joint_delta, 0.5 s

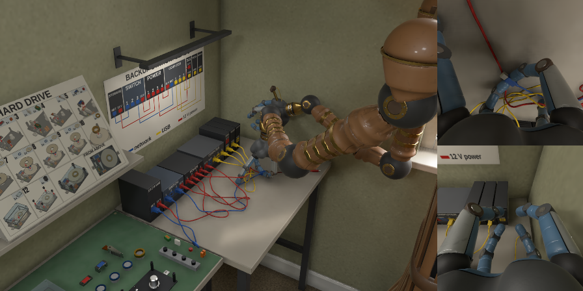R joints 41 1 -24 110 20 -50 114, 762 -377 167, 89 0 -45, -32 -70 -64, 43, tips 0 -31 179, 31 0 179, 0 31 179, -31 0 179. L joints -18 42 -47 59 26 -91 28, 628 -209 0, 3 4 -100, -88 48 -1, 9, tips 0 13 159, 147 0 157, 0 -15 159, -130 0 170. Torso joints 456. Base. Camera -12 1209 1011, 45 -74 -49, -85 -52 0

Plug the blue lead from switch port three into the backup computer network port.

R500500500501500499500501t500500500i500500500m500500500r499500500 L506501498525493471506491t500489492i492500507m500517487r508500505 B500500500
